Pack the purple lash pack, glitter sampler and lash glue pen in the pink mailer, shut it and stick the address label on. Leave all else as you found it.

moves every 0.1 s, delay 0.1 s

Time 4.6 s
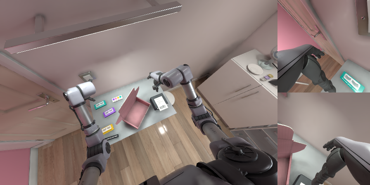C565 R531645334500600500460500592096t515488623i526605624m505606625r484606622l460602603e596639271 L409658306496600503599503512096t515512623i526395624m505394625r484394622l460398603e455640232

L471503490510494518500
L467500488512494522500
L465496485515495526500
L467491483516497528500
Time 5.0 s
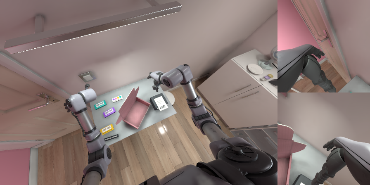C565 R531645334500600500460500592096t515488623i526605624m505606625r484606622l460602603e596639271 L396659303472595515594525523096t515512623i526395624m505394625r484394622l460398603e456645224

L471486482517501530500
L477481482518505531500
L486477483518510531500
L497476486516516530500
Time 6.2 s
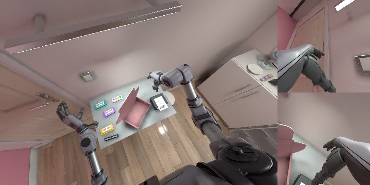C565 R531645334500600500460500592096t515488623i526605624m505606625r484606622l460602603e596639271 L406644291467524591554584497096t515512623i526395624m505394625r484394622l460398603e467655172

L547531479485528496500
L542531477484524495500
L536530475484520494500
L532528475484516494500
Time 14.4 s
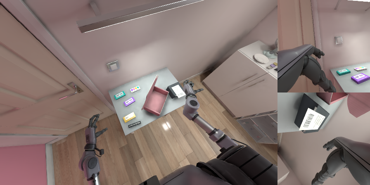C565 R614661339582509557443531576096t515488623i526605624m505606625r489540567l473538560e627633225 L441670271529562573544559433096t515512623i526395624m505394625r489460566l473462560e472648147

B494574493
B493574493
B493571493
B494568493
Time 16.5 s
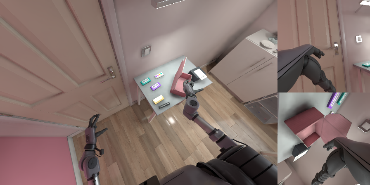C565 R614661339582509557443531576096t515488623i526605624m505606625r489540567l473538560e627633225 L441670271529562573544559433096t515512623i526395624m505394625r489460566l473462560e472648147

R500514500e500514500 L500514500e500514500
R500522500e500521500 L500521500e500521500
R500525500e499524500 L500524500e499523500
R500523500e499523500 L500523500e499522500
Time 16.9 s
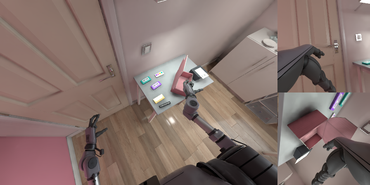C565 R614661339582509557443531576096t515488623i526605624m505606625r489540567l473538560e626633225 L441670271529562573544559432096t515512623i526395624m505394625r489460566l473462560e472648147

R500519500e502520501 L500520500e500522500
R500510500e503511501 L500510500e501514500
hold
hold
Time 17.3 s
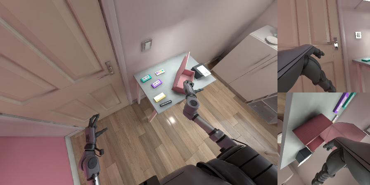C565 R614660339582509557443531576096t515488623i526605624m505606625r489540567l473538560e627633225 L441669271529562573544560433096t515512623i526395624m505394625r489460566l473462560e472648147

hold
hold
R494504492498500503500t500501500i500499500m500499500
R486509484496499506500t500504501i500496501m500496500
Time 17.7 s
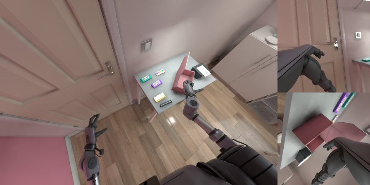C565 R614661339582509557443531576096t515488623i526605624m505606625r489540567l473538560e627633225 L441670271529562573544559433096t515512623i526395624m505394625r489460566l473462560e472648147

R478516475494499509500t500507501i499493501m500492500
R472520470493499512500t500509501i499491501m500490500
R467522470492499514500t500510500i499490500m500489500
R463523475492499515500t500510500i499491500m500490500
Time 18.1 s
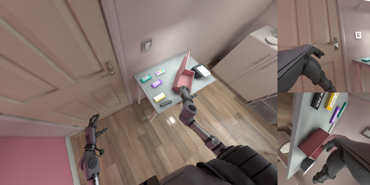C565 R604668328578526557438529573085t515496624i525596626m505597625r489540567l473538560e621637216 L441670271529562573544559433096t515512623i526395624m505394625r489460566l473462560e472648147

R458521485492500516500t500512501i500496500m500494500r500500498l500500499
R454517497493502517500t500502500i500501500m500499500r500500499
R453510511495503517500t500501500i500498500m500499500
R454506522496504517500t500512499i500494500m500493499r500500499
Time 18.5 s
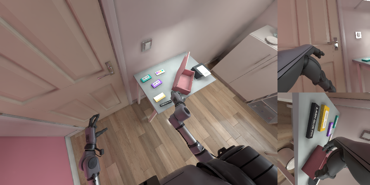C565 R586677323570549552433522571070t515506625i525591626m505590625r489540565l473538559e601647208 L441670271529562573544559433096t515512623i526395624m505394625r489460566l473462560e472648147

R456501529496504517500t499500500i500501500m500499500r500500501l500500501
R458499532496504516500t500499500i500501500m500499500
R459497534496505515500t500493500i500501500m500503501
R460497535496505515500m500501500
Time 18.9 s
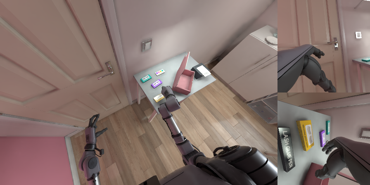C565 R567678335560566545434510574066t515508625i524589626m505587625r489540566l473538560e579655219 L441670271529562573544559433096t515512623i526395624m505394625r489460566l473462560e472648147

R461497536496505515500
R462498537497504515500
R465501537497504514500
R469505535497504513500
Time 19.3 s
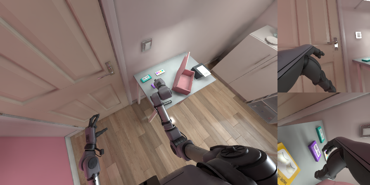C565 R553678348549578538438501578068t515505624i524588626m505588625r489540566l473538560e564656237 L441670271529562573544560433096t515512623i526395624m505394625r489460566l473462560e472648147

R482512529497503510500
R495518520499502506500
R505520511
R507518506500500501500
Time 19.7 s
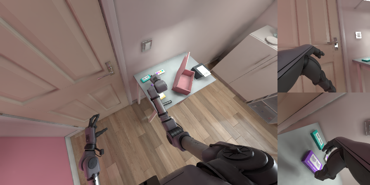C565 R544684361539586532442496581068t515505624i524588626m505588625r489540566l473538560e560653249 L441670271529562573544559433096t515512623i526395624m505394625r489460566l473462560e472648147

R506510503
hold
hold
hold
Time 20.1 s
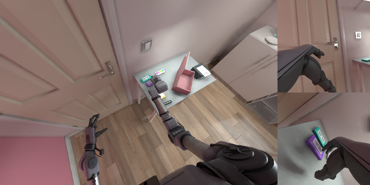C565 R546687362538586532442496581068t515505624i524588626m505588625r489540566l473538560e562653250 L441670271529562573544559433096t515512623i526395624m505394625r489460566l473462560e472648147

R492495501
R486490502
R487495503500499500500
R493503503
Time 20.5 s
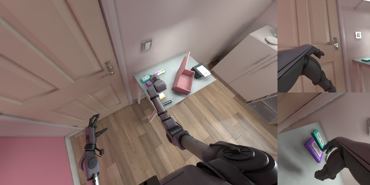C565 R542685362538586533442495581068t515505624i524588626m505588625r489540566l473538560e559653251 L441670271529562573544559433096t515512623i526395624m505394625r489460566l473462560e472648147

hold
hold
hold
R496502505t500503500i500498500m500497500
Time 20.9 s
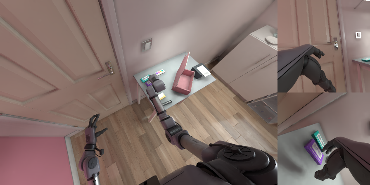C565 R541686363538586533441496581068t515505624i524588626m505588625r489540566l473538560e558652252 L441670271529562573544559433096t515512623i526395624m505394625r489460566l473462560e472648147

R491504509t500504500i500497500m500496500
R489504510i500497500
R490504508500501500500t500505500i500499500m500498500r500500499l500500499
R495507504t501514499i500494500m500493499r500500497l500500498
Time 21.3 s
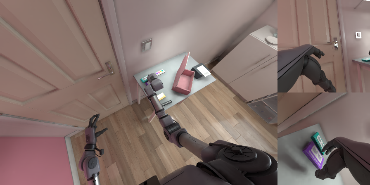C565 R538687366538586533441496581061t515509624i524585626m505585625r489540566l473538560e556651254 L441670271529562573544559433096t515512623i526395624m505394625r489460566l473462560e472648147

R498510502t500499500i500499500m500500501r500499500l500499500
R500510500t500496500m500502500r500500501l500500501
R501509500l500500501
R501506500m500501500
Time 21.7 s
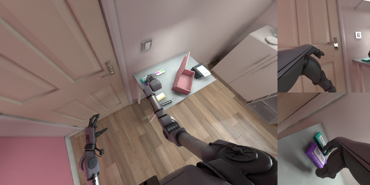C565 R537691367539586532442496581058t515511624i524584626m505584625r489540566l473537560e554650256 L441670271529562573544559433096t515512623i526395624m505394625r489460566l473462560e472648147

R501503499
R503502496
R505501493
R506502492
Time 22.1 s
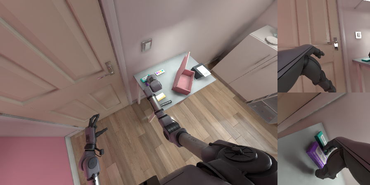C565 R538693366539586532442496581060t515510624i524584626m505584626r489540566l473538560e555651255 L441670271529562573544559433096t515512623i526395624m505394625r489460566l473462560e472648147

R505502493
R503503497
R501504502
R500505504
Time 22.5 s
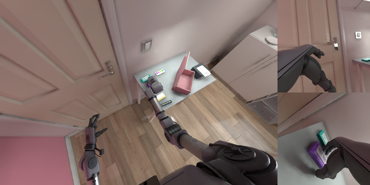C565 R540694364538586532442496581060t515510624i524584626m505584626r489540566l473538560e557652252 L441670271529562573544559432096t515512623i526395624m505394625r489460566l473462560e472648147

R500505504
hold
R501505500i500503500
hold
Ri500504500
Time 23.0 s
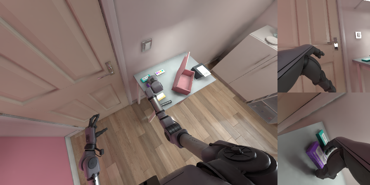C565 R539694366538586533441494581059t515509624i524582625m505584626r489540566l473538560e557652253 L441670271529562573544559433096t515512623i526395624m505394625r489460566l473462560e472648147

Rt500502500i500499500m500498500
Rt500506500i500495500m500495500
Rt500509500i499491500m500491500
Rt500511500i500495500m500489500
Rt500504500i500495500m500495500
Rt500498500i500495500m500500499
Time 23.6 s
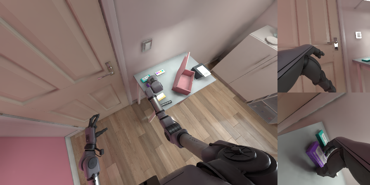C565 R539694366538586534441494581046t515517625i523579625m505576626r489540566l473538560e557652253 L441670271529562573544560433096t515512623i526395624m505394625r489460566l473462560e472648147

Rm500500499
R502505498
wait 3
Rt500503500i500499500m500499500
Rt501508499i500496499m500497499r500500498l500500499
Rt501512499i500494500m500494499r500500497l500500497
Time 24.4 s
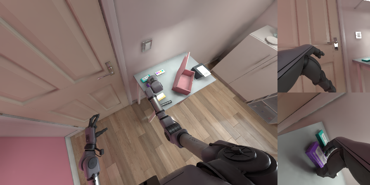C565 R539694366538586534441494581048t515515624i523579626m505577625r489540566l473538560e557652253 L441670271529562573544560433096t515512623i526395624m505394625r489460566l473462560e472648147

R502503498t501512498i499492499
R502492498i499492499m500492498r500500497l500500497
R503479496i499492499m500491498r500500497l500500498
R508470489t500511498l500500498
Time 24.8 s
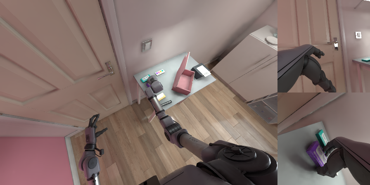C565 R540693365538586533442495581044t515518624i523577625m505576625r489540563l473538557e557652254 L441670271529562573544559433096t515512623i526395624m505394625r489460566l473462560e472648147

R516472479501501500500i500495500r500500497l500500498
R526481466502501500500
R532489459502502499500r500501497l500501498
R535493456502502499500
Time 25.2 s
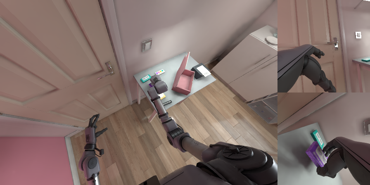C565 R544683359538586534442494581043t515517624i523576625m505575625r489540560l473538554e562654246 L441670271529562573544559433096t515512623i526395624m505394625r489460566l473462560e472648147

R536494457502502499500
R536494458502502499500m500493498r500501498l500501498
R537494459502502499500
R539494460501503499500
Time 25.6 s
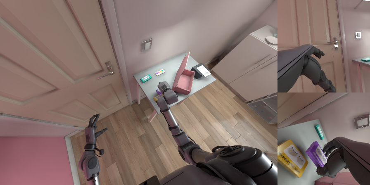C565 R558679342540585535444492582043t515517624i523576626m505575625r488541557l473539553e577656228 L441670271529562573544559432096t515512623i526395624m505394625r489460566l473462560e472648147

R542494464501503499500
R546491472501504499500
R549489483500505499500
R547486504499506499500
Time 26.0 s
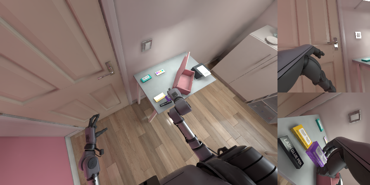C565 R578676324543583536448491585043t515517624i523576626m505575625r488542556l472539551e603647214 L441670271529562573544559432096t515512623i526395624m505394625r489460566l473462560e472648147

R543485523498506498500
R535485539498506499500
R530487545498506500500
R525489550498505501500
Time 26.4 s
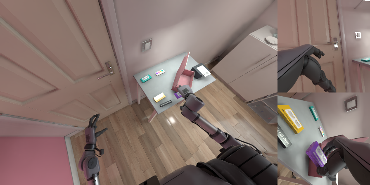C565 R596670331547583530454493589043t515517624i523576626m505575625r488542556l472539551e631628229 L441670271529562573544559432096t515512623i526395624m505394625r489460566l473462560e472648147

R522491551498504501500
R518495552498504502500
R514499549499504503500
R507507536
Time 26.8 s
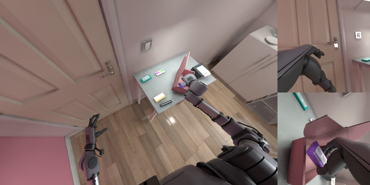C565 R605667349547585525460495592043t515517624i523576626m505575625r488542556l472539551e631625246 L441670271529562573544559433096t515512623i526395624m505394625r489460566l473462560e472648147

R502514519500501501500
R500513507
hold
hold
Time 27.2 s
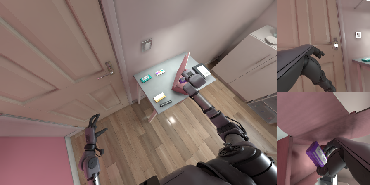C565 R608671362545587522464495593043t515517624i523576626m505575625r488542556l472539551e623632252 L441670271529562573544559433096t515512623i526395624m505394625r489460566l473462560e472648147

hold
R500510500
R500520500
R500529499
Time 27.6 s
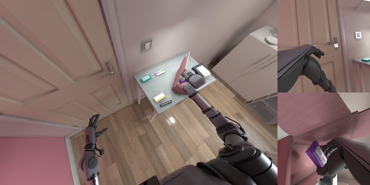C565 R608672362545586522463495593043t515517624i523576626m505575625r488542556l472539551e622633252 L441670271529562573544559433096t515512623i526395624m505394625r489460566l473462560e472648147

R500533500
R500535500
R499532500
R500525500
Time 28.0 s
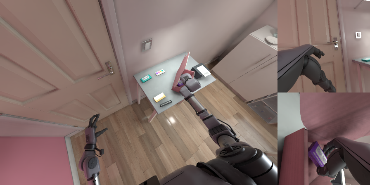C565 R608685362545586522463495593043t515517624i523576626m505575625r488542556l472539551e614639250 L441670271529562573544559433096t515512623i526395624m505394625r489460566l473462560e472648147

R500517500
R500508500
hold
R500500500
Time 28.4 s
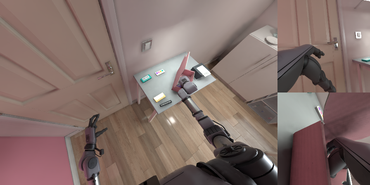C565 R608693362545586522463495593043t515517624i523576626m505575625r488542556l472539551e610642250 L441670271529562573544559433096t515512623i526395624m505394625r489460566l473462560e472648147

hold
Rt501509499i500496499m500495499r500501500l500501500
Rt500503500i500499500m500498500r500501500
Rt500499500i500501500m500501500r500499500l500499500
Rr500499500l500499500
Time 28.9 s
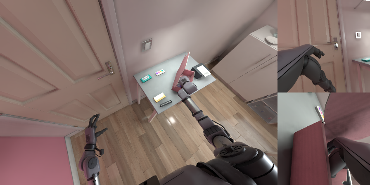C565 R608693362545586522463495593044t515517624i523576625m505575625r488543556l472540551e610642250 L441670271529562573544559433096t515512623i526395624m505394625r489460566l473462560e472648147

Ri500501500m500501500
Rt500499500i500501500m500501500
Rt500497500i500504500m500503500
Rt500494500i501507500m500506500r500499503l500499502
Rt500496500i501505500r500499505l500499505
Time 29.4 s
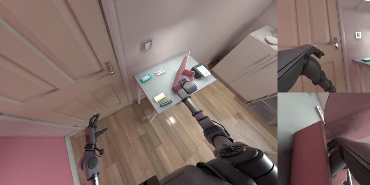C565 R608693362545586522463495593049t515514624i523578625m505578625r488542556l472539551e610642250 L441670271529562573544559433096t515512623i526395624m505394625r489460566l473462560e472648147

Rr500499505
R500498500r500499506l500499505
R500488500r500499505l500500504
R500477500r500500504l500500503
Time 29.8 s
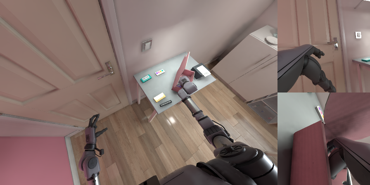C565 R608693362545586522463495593058t514511624i524583625m505583625r489540562l473538556e610642250 L441670271529562573544559433096t515512623i526395624m505394625r489460566l473462560e472648147

R501468500r500500502
R501463501
R501460502
R503461506499500501500
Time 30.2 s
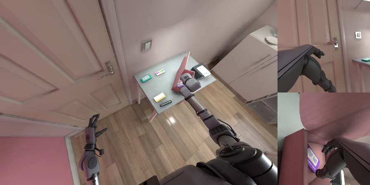C565 R608683362545586523463495593058t514510624i524583625m505583625r489540566l473538559e617637250 L441670271529562573544559432096t515512623i526395624m505394625r489460566l473462560e472648147

R510462518498500502500
R518463531498501504500
R521465540498501505500
R520467543498501505500
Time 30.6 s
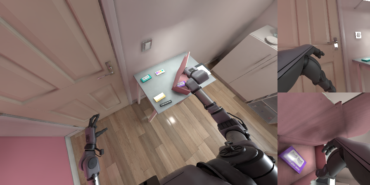C565 R612665368543588521464496593058t514510624i524583625m505583625r489540566l473538559e624628259 L441670271529562573544559432096t515512623i526395624m505394625r489460566l473462560e472648147

R516470544498501505500
R513470547499501506500
R507472548499500505500
R499473550499499504500
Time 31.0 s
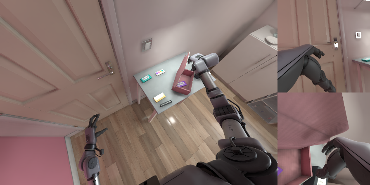C565 R618654384537591518465496594058t514510624i524583625m505583625r489540566l473538559e617622276 L441670271529562573544559433096t515512623i526395624m505394625r489460566l473462560e472648147

R486479548499499503500
R474485544499498502500
R461495536499497500500
R452503527500497498500
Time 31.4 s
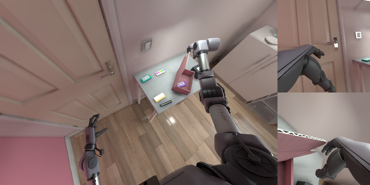C565 R615643406529594516464495593058t514510624i524583625m505583625r489540566l473538559e596611298 L441670271529562573544560433096t515512623i526395624m505394625r489460566l473462560e472648147

R448514513501498496500
R449522502502498495500
R451528493502497495500
R452530488502497496500
